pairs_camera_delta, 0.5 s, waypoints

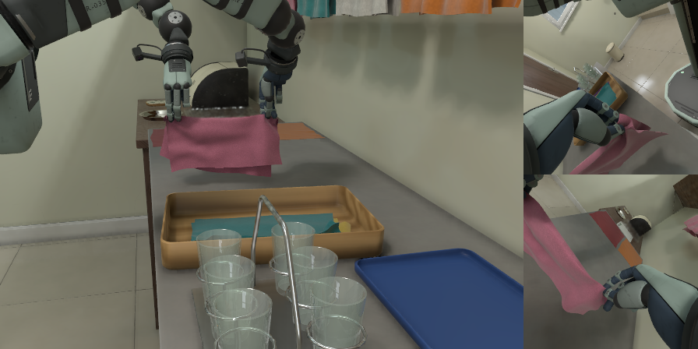R 15 -124 1041, 1 96 29, -18 -28 94, 0, tips 14 47 101, 19 54 105, 4 27 98, -8 36 47. L -178 -117 1012, 1 96 29, -17 -28 94, 0, tips 13 -27 104, 20 -37 104, 5 -34 103, -8 -36 47. Base. Camera 342, 0 -96 -29

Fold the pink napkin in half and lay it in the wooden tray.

R: position x=+10 y=+8 z=-15 rotation rx=-0.1 ry=+0.5 rz=+0.1 thumb thumb_x=+2 thumb_y=+18 thumb_z=-12 index index_x=-2 index_y=-12 index_z=-4 middle middle_x=+0 middle_y=-2 middle_z=-1 ring ring_x=+0 ring_y=+0 ring_z=+0 | L: position x=+11 y=+8 z=-15 rotation rx=-0.1 ry=+0.5 rz=+0.2 thumb thumb_x=+3 thumb_y=-29 thumb_z=-13 index index_x=-6 index_y=+12 index_z=-7 middle middle_x=-2 middle_y=+10 middle_z=-7 ring ring_x=+0 ring_y=+1 ring_z=+1 | base forward=+0 left=+0 turn_left=+0.0
